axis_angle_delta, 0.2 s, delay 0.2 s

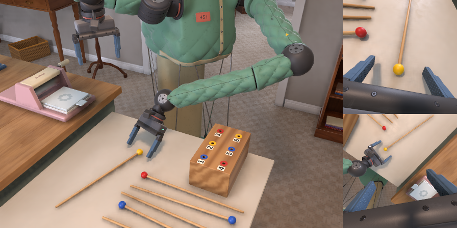R 402 -579 1193, 0 0 -100, 0 -100 0, 110. L 444 -484 812, 24 -65 -72, -94 -34 0, 103. Camera 1373 -795 1635, -74 36 -57, 44 90 -1

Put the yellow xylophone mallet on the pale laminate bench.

right position: 0.0 0.0 0.0; rotation: 0.77 -0.24 0.59 0.1
left position: -0.4 1.3 8.1; rotation: -1.00 -0.08 -0.02 0.4; gripper: 10.9
